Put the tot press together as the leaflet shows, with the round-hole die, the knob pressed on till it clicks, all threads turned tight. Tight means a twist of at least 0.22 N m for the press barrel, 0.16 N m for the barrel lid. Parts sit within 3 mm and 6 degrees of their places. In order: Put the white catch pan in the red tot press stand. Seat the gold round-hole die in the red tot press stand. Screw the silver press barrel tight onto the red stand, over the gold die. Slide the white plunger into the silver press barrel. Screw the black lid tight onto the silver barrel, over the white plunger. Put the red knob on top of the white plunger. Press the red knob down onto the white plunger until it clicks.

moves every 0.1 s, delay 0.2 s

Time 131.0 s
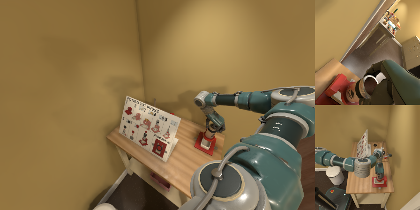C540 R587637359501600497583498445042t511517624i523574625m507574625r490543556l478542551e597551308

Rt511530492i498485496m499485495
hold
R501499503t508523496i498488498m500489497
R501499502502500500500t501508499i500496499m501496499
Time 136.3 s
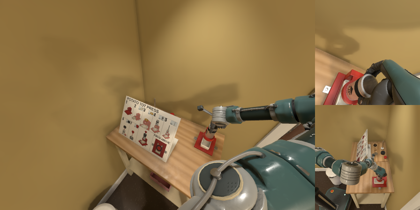C540 R587637358499600500577500564043t515518624i524576625m507575625r490541558l478541553e604536288

R500498501500553499500
R500498501501553499500r499502499
R500498500501552498500
R500498500500548498500
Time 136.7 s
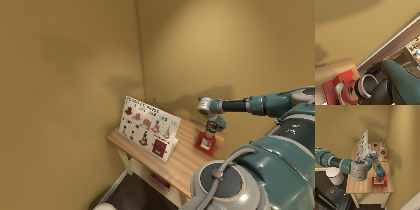C540 R587637357499600500600501493043t514518624i524576625m506575625r490542556l478542551e601546300

R500498501500540499500
R500498500500524500500
R501498500500509500500
Rt505518496
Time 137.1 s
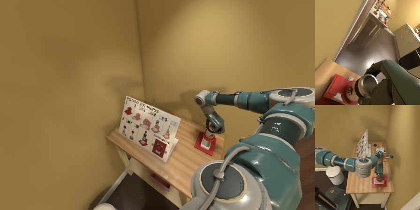C540 R586637357500600499570500428043t514518624i524576626m506575625r490543555l478542551e596553308

hold
Rt504514498i499493499m500494499
R501498500t501504500i500497500m500498500
Rt499499500i500501500m500501500
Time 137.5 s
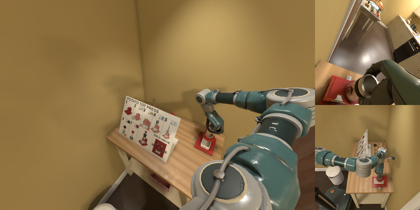C540 R586637358499600499567500426043t514518624i524576626m506575625r490543555l478542551e596553309

R501498501501499499500t499499500i500501500
R501499501501496499500t500498500i500502500m500502500
R501499501500487500500t500498500i500502500m500502500
R500500500500476501500t501494500i500505500m500505500r500499501l500499501
R500500499500463501500t501494500i500506500m500507499r500499502l500500503e508493488
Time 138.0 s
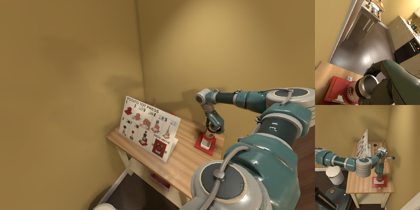C540 R586637358500600500570500429048t513516624i524578626m506578626r490543555l478542551e596552309

R499499498500453500500m500505500r500498506l500499504
R499499498500448500500m500502500r500499504l501498506
R499499498499448500500t501499500r500498507l501498503
R498499498500448501500l501499502
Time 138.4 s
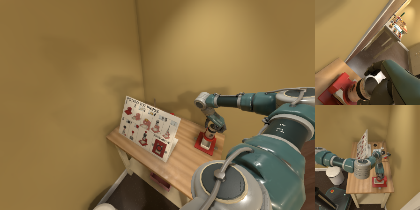C540 R587637359500600500598500478059t514510624i524584626m506585625r490542559l478541554e600547302

R498499498500448501500r500499504l500500502e510476470
R499499498500448501500r500500502
R499500498500449501500
R499500498500449501500r500500501l501500501
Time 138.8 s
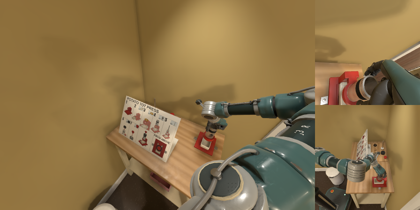C540 R587637359500600500585500552060t515509624i524584626m506584626r490540565l478540558e604537290

R499500499500448501500
R500499499500448501500
R501499499500449501500l500499501
R501499499500449502500
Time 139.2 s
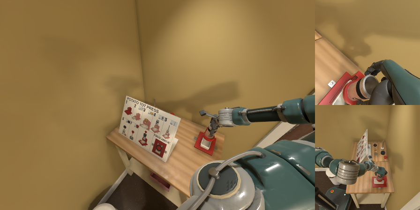C540 R586637359501600500526500597060t515509624i524584626m506584626r490540566l479540559e603528283

R500500499500448502500
R500500499500448502500
R501500499500450501500
R500500499500454501500
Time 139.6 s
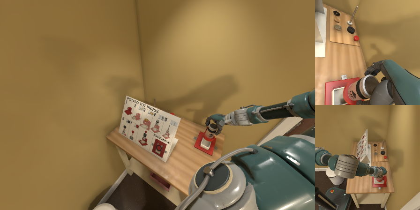C540 R586637359500600500461500592060t515509624i524584626m506584626r490540566l478539560e600524287

R499499499499461501500e499520520
R499499499499477501500
hold
hold
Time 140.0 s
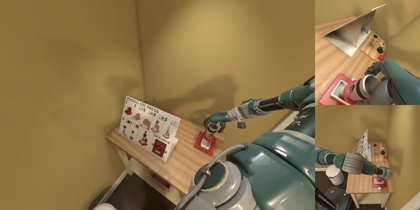C540 R587637359500600500410500544060t515509624i524584626m506584626r490540566l478539560e599530295

R499499499500500500500
hold
hold
Rt500503500i500498500m500497500
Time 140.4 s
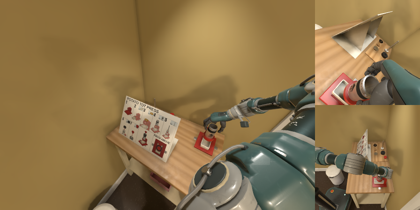C540 R587637359500600500409500541060t515509624i524584626m506584626r490540566l478539560e599531296

Rt500505500i500496500m500495500
R498500500m500495500
Rt500505500i500496500m500495500
R499500501500501500500t500504500i500495500m500494500
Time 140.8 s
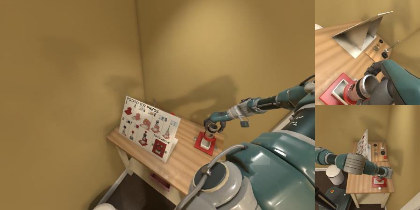C540 R587637359500600500409500541054t515512624i524582626m506581626r490540566l478539560e599531296

R500499501500503500500t500504500i500494500m500494500
R500499501500512500500t500504500i500494500m500499500
R500500500500524499500t500499500i500494500
R500499500501538499500t500507499i499496499m500495498r500500499l501500499
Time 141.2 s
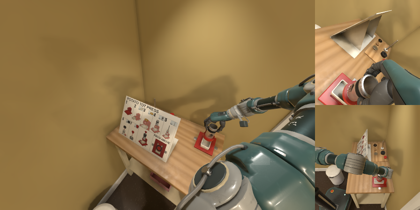C540 R587637359500600500412500548045t515516625i524576626m506576626r490540566l478539560e599530295

R500499499501548499500t501520496i498490498m500489497r500500497l501501498
R501500499501552499500t503534491i498485496m500484495l501500497
R501499499501553499500t503535490i498483496m499484495r500500497l501500497
R500499499500553499500t504535490i498482496m499483495r500500497l501500497
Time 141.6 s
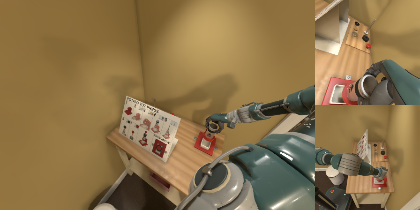C540 R587637359500600500449500586043t515517624i524575626m506575625r490540565l479539558e600526290

R500499499500553499500r500500497e510516490
R500499499500553498500r500500497l500500498
R500499499500553498500i497481495r500500497l500500498
R500499499500554498500
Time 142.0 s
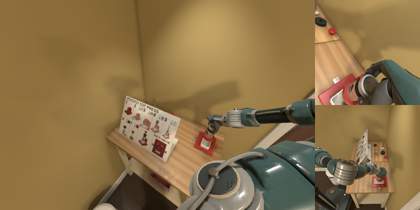C540 R587637359499600500533500594041t515518624i525574626m505574625r490540561l479539555e605531282

R500499498500552498500r500501497l500501498
R500499498499545498500
R500499498499537499500
R500498498500533499500r500501499l500501499
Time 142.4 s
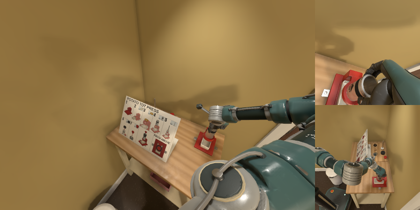C540 R587638358500600501584500554041t516518624i525574626m505574625r490540558l479540553e605538288

R500498499500532499500
R499499499500532499500
R499499499500532499500t502535489r499501499l500501499
R499499498500532499500
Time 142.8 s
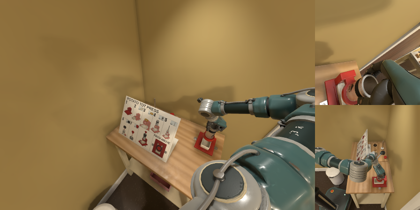C540 R587638358500600500600500502041t514518624i525574625m505574626r490541557l478541552e601546299

R499499498500530499500t507534490m500482494r500502499
R499498497500523499500
R499498497500516500500t510534489m500481493
R499499498500494500500
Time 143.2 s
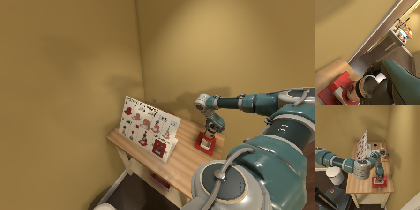C540 R586638358500600500593500462041t509518624i526574625m507575626r490543556l478542551e598550304

Rt514534490
hold
R500499499
hold
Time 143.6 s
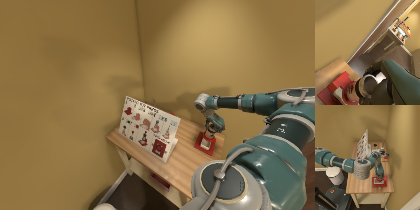C540 R586638358500600500594500467041t512518624i526574625m507575626r490543556l478542551e599550304

R500499499500502500500t511537488i496480495m498480493
R500499499500504500500
R499499499500506500500t512537488
R499499499500506500500
R499499499500505500500t514537488
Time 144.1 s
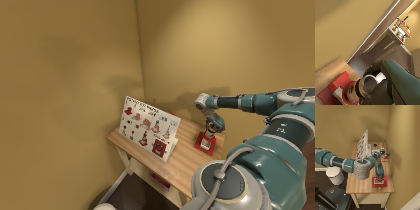C540 R586638358500600500594500466041t512518624i526574625m506575626r490543556l478542551e599550304

R499499498501504499500
Rt515537487i495479494
R499499499500502500500
Rt516538487
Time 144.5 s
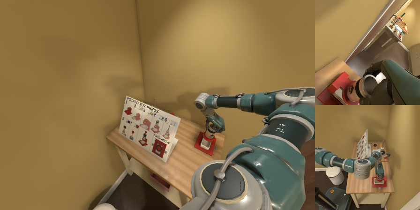C540 R586638358500600501592500461041t511518624i526574625m507575626r490543556l478542551e598550305

hold
Rt510522496i498488498m499488497
Rt501502500i500499500m500499500
Rt500499500i500501500m500501500
R499499499t500499500i500502500m500501500
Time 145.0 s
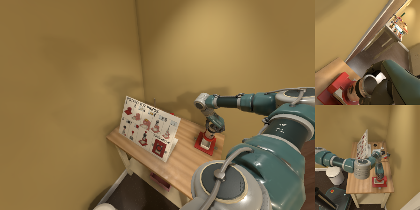C540 R586638358500600500592500461043t511517624i524575626m506575626r490543556l478542551e598550305

R499495499t501499500i500502500m500502500
R500486499500500500500t501498500i500502500m500502500
R500479499t502492499i499507499m500507499r500499502l500499501
R500477499t503491500i499510500m500510499r500498506l501498505
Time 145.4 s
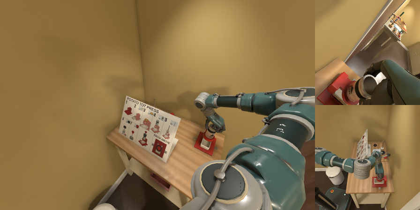C540 R586636358500600500592500460047t511516624i525578626m506578626r490543556l478542551e598550305

R500481499501499500500t503493500i499507500m500507499r500499505l500498504
R500490499t502497501m500502500r500499503l501498504
Rt501500500r500498504l500499504
hold
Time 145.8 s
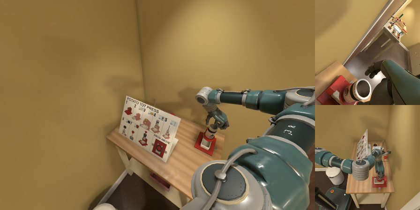C540 R586628358500600501592501461064t514507624i524586626m506587625r490541561l478540555e600548302

hold
R498482499505494496500t501505500i500496500m500495500r500501503l501500502
R496465500511487493500t501511500i500490500m500490500
R489458507515482490500t500512500i500489500m500488500e507492485
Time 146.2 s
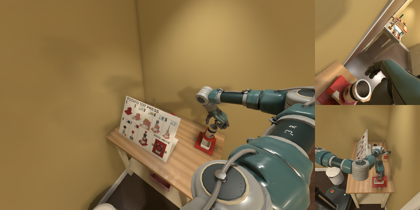C540 R586626358502600503593500464062t515508624i523586626m506585625r490539565l478539559e601547300

R481462518517479489500t500503500i500499500m500498500
R473471531517478488500t501514498i500494499m500493498r500500498l500500498
R468479538516479489500t500501500i500496500m500498500r499500500l500501500
R464488541513478490500t500502500l500500501
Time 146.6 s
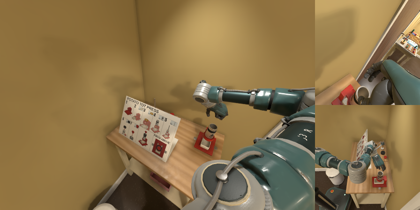C540 R582611365512596525599491487045t515518624i524578626m506576625r491540566l479539560e603544297

R461493539510477491500t500509499i500494499m500494499r500500499l500501500
R459497538507477491500t500499501i500499500m500500501r500500501l500500501
R459501536504476491500i500501500m500501500
R458504536501476492500r500500501l500499500
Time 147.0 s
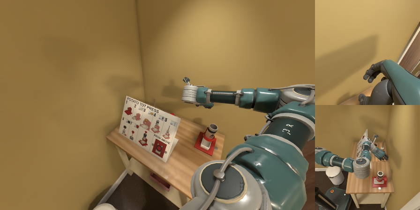C540 R565606384514588546595475519028t515527623i524570625m506570624r490540565l479540559e597550307

R458506535500476492500t500497500
R457507535499476492500
R457509534498477492500
R457511533498478493500
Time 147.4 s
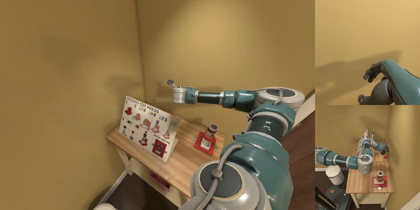C540 R547608400508586550579464550037t515521624i524573625m506573625r490540566l478539559e590558316

R456513532498478493500
R456514531497479493500
R456515530496480493500
R456516529496481493500e469518519
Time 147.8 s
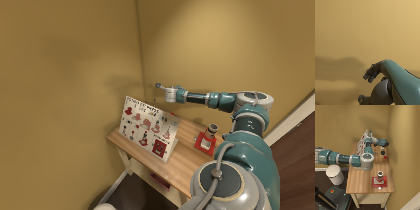C540 R529613414502588547556460573037t515521624i524573625m506573625r490540566l478539559e581567324

R456517529496482493500
R455518529496483493500
R456519527496483493500
R460518524496485493500
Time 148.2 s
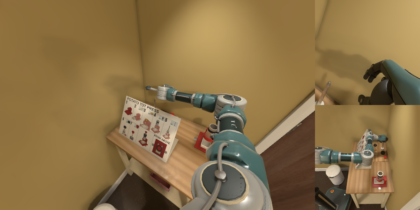C540 R511621427500591541530461587037t515521624i524573625m506573625r490540566l478539559e567575331

R466516521496486494500
R475515516497488495500
R484512510498490496500
R492507504499494498500
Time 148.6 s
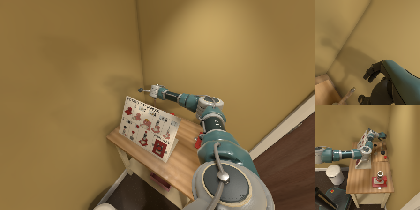C540 R496628436501593536508464593037t515521624i524573625m506573625r490540566l478539559e553580336

R498502500500497499500
hold
R500499498500500500500
R500501499498501500500t500503500i500497500m500498500
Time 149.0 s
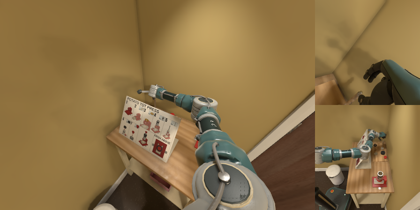C540 R494630437501594535502465594037t515521624i524573625m506573625r490540566l478539559e550580336

R503508504490501500500t500505500i500495500m500495500
R506515508482500500500t500505500
R505519508482500500500t500505500i500495500m500495500
R503522504487500500500t500504500i500495500m500495500
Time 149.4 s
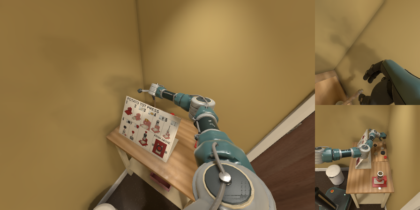C540 R495634439501598521502479598029t515525624i524569625m506569625r490540566l478539559e545580338

R502519500493500500500t500504500i500495500m500495500
R501513498t500504500i500495500m500495500
R501507497t500504500i500495500m500495500
Rt500504500i500495500m500495500
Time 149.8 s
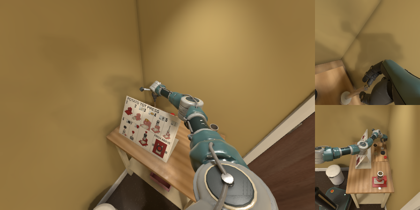C540 R496642440500600508502492600019t515529624i524563625m506564625r490540566l478539559e536582338

Rt500504500i500495500m500495500
Rt500504500i500495500m500495500
Rt499505500i500494500m500495500
Rt499500500i500494500m500495500
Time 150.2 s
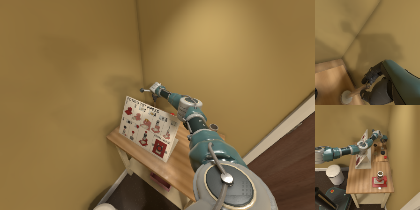C540 R496643440500600509502491600010t516533624i524558626m506558625r490540566l478539559e535582338

Rt500503499i500498499m500499499
Rt501509497i499497498m499497498r500500498l501501499
Rt502516495i499496498m499496497r500500497l501500497
Rt502516495i498494498m499494497
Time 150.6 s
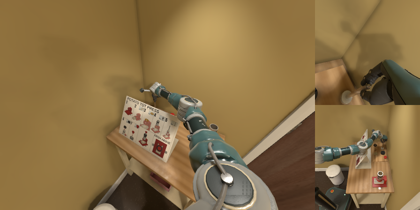C540 R496643440500600509502491600006t515534625i524555626m506556625r490540566l479539559e535582338

Ri498493497m500493497r500500497l501500497
Ri498492497r500500497l501501497
R501498496
R501497495r500500497l500500498
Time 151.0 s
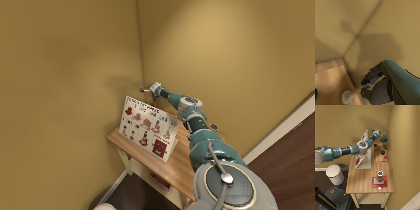C540 R496643440500600509502491600004t515537624i524555626m506556625r490540563l479539556e535582338

R501497496r500500497l500500498
hold
Rr500501497l500501498
hold
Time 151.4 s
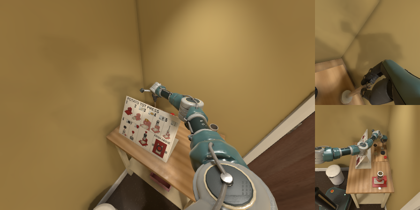C540 R497643439500600509502491600004t516536624i524555626m506556625r490540559l479540553e537582338

R501495497e500495501
R503483494503502501500
R509471491506504502500r499501499l500501499
R520470481509507503500
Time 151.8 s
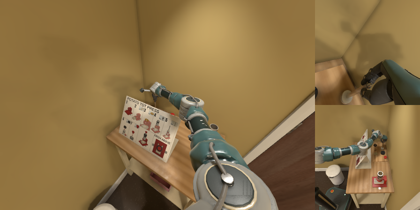C540 R497640439500599510503490599004t516536624i524555626m506555625r490541557l479541552e540580338

R530474473511509503500
R535475468512511504500r500502499
R537475467513511504500
R537476466512511504500
